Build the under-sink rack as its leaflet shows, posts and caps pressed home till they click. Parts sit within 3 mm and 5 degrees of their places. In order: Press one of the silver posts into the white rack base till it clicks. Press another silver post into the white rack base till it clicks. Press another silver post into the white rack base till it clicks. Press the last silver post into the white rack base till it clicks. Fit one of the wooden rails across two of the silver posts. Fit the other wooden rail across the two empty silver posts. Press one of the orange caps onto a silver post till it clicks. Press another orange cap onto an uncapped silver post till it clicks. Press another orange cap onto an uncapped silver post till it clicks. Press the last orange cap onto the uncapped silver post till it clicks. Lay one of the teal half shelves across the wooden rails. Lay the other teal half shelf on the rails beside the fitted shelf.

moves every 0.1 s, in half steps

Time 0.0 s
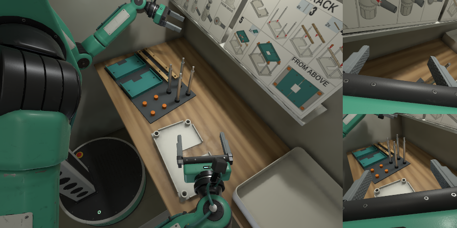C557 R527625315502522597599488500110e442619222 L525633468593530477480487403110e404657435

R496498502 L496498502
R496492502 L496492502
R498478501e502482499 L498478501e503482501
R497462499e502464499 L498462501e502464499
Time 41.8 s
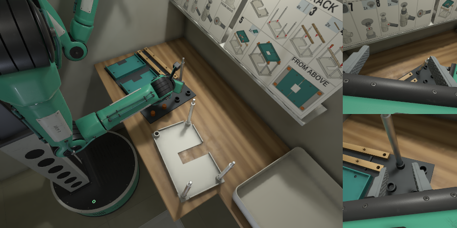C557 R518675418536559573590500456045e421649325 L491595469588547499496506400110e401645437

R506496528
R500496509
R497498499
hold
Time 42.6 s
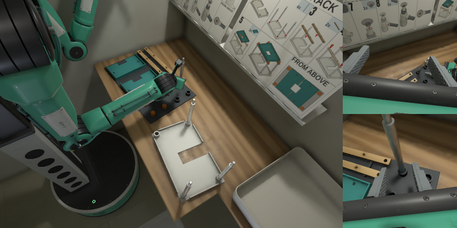C557 R521678425535559573590500456045e425649331 L491595469588547499496506400110e401645437

R520536546
R519532542
R514524533
R507512516
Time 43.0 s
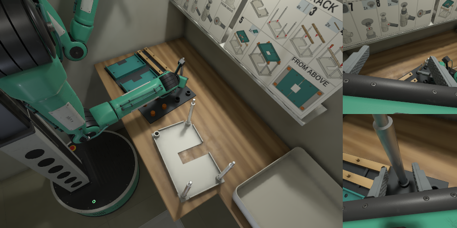C557 R524684432535559573590500456045e430649337 L491595469588547499496506400110e401645437

R502504504
hold
R499498498500500500460
R499498498500500500460
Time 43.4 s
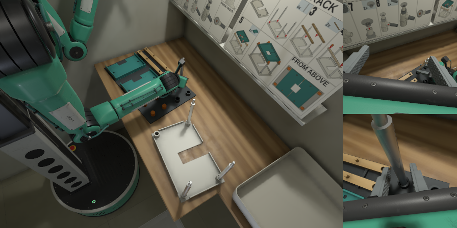C557 R525685433535559573590500456026e431648338 L491595469588547499496506400110e401645437

R499498498500500500463
hold
R499494498
R499476498e507502495
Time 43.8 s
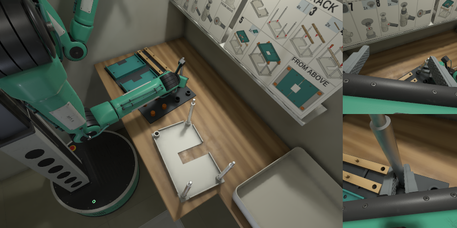C557 R525684433535559573590500456015e431648338 L491595469588547499496506400110e401645437

R499456498e513502485
R497448499e520504480
R497452499
R499470498
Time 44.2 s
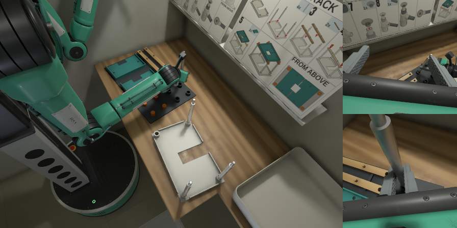C557 R525675433535559573590500456015e433649335 L491595469588547499496506400110e401645437

hold
hold
hold
R485498476
R470498452502502499500
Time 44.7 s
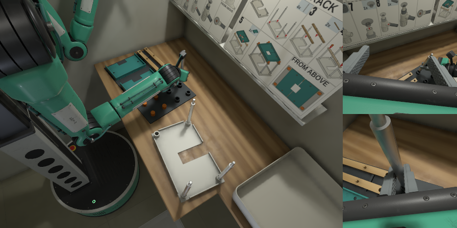C557 R524674432535559573590500456015e432649334 L491595469588547499496506400110e401645437

R456498430e451502443
R449498420500504500500e444498433
R446498412500504500500
R445498410500504500500
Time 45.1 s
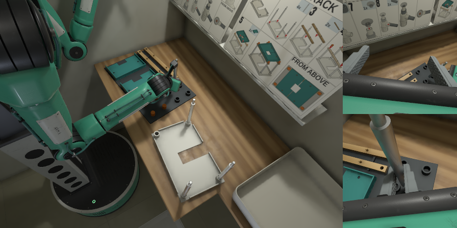C557 R514674416537559572589500454015e420649321 L491595468588547499496506400110e401645437

R445500410500504500500
R445500410500504500500e439478420
R445498410500504500500e441474417
R445498410500504500500e440466417
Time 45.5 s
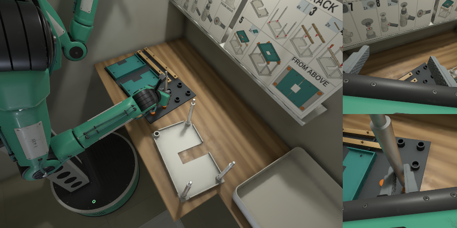C557 R503674397539559571587500451015e406644304 L491595469588547499496506400110e401645437

R445498410500504500500e440460419
R443500411500504500500
R445500410500504500500
R446498412502504499500
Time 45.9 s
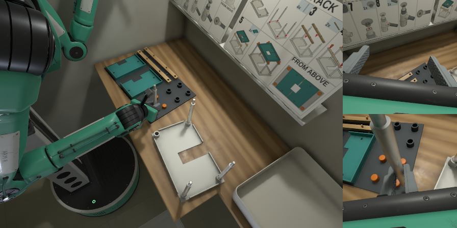C557 R492674378541559569586501448015e393634287 L491595468588547499496506400110e401645437

R447498414502504499500e459434411
R449500418500504500500e465430415
R457500432
R469498448500502500500
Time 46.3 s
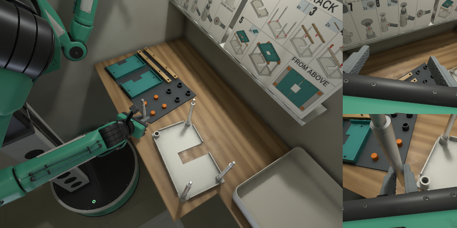C557 R481674361543559568584501446015e385620270 L491594468588547499496506400110e401645437

R483498472
R492498491
hold
R498500501
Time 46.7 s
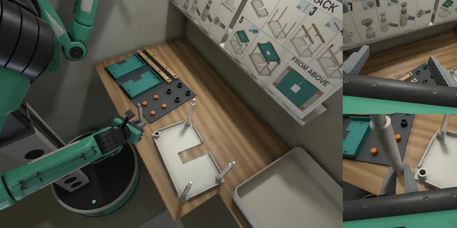C557 R479674357543559568584501446015e384617266 L491595468588547499496506400110e401645437

R502500499
R517502499
R536504497
R551508497
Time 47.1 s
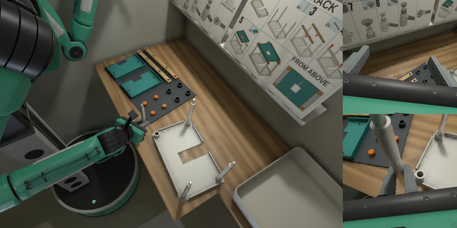C557 R483675357544559568584501446015e387619266 L491595468588547499496506400110e401645437

R557510495
R550508495
R538506496
R521508497
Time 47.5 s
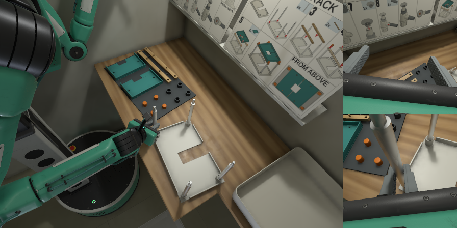C557 R494677357543559568584501446015e396625266 L491595468588547499496506400110e401645437

R506514499
R500518500
R498520501e507502497
R497528499e511502495
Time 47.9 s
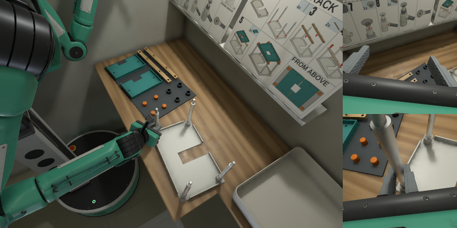C557 R495681356543559568584501446015e398626266 L491595468588547499496506400110e401645437

R497536499e514504496
R497538499e514504496
R497532499e513504499
R497532499e508506503
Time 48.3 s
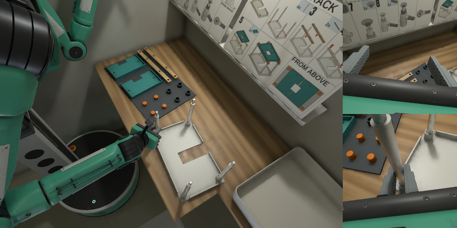C557 R495686357544557569584501446015e401626265 L490594468588547499496506400110e401645437

Re502508505
hold
hold
R497506499
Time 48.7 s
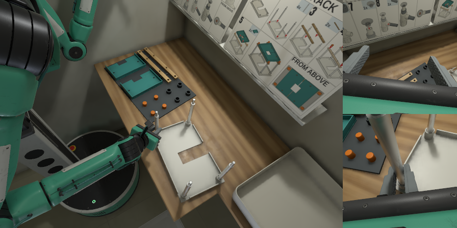C557 R495687357544557569584501446015e402626264 L490595468588547499496506400110e401645437

R497494499
R497492499
hold
hold
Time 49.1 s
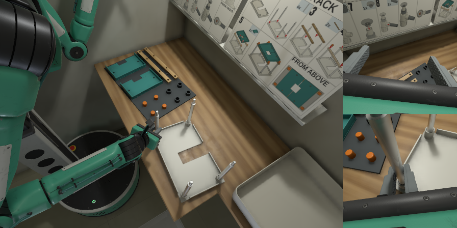C557 R495686357543559569584501446015e401626266 L491595468588547499496506400110e401645437

R497496499
hold
hold
R498502501
R498504501499502498530
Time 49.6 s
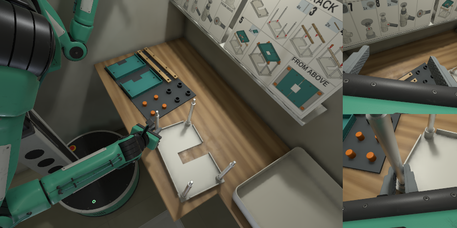C557 R495686357543559568584501446015e401626266 L491595468588547499496506400110e401645437

R497504499
hold
hold
hold
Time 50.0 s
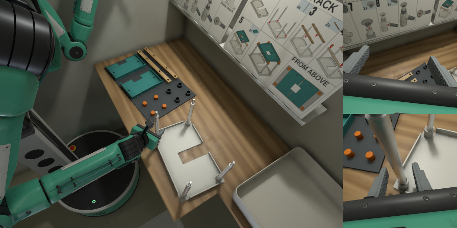C557 R495687356544559568584501445045e400626266 L491595468588547499496506400110e401645437

hold
R485482480
R468466462500498500496
R438462459500492500500e485432430
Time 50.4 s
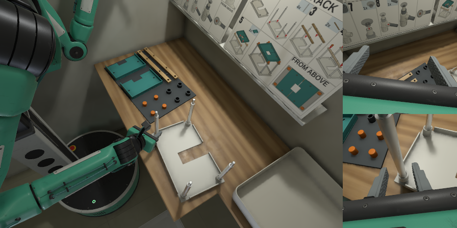C557 R491683351543559568584501446040e398622262 L491595469588547499496506400110e401645437

R416468473498486501490e488428429
R412484513497478499500e489456461
R419498555497474499500e494498501
R445504588496468500500e514536527
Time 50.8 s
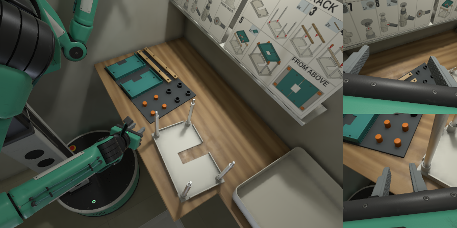C557 R473680356532560573592500460035e395613254 L491595468588547500496506400110e401645437

R468506601496464500500e541560539
R487506609496464500500e557572551
R493506612496466500500e563578564
R498506615496468500500e567576573
